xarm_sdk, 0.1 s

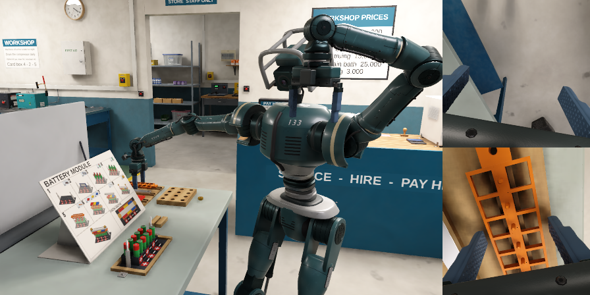R 282 -750 28, 0 0 -100, -82 -58 0, 76. L 330 255 494, 0 0 -100, 0 100 0, 110. Base. Camera 1078 711 610, -67 -71 -23, -73 68 1
right.set_servo_cartesian([282.3, -749.5, 27.6, 179.8, 0.1, -54.9])
right.set_gripper_position(583)
left.set_servo_cartesian([329.7, 254.7, 493.7, -180.0, 0.0, -180.0])
left.set_gripper_position(850)
base.move(0.0, 0.0, 0.0)

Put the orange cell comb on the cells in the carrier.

right.set_gripper_position(274)
base.move(-0.2, 0.0, 0.0)
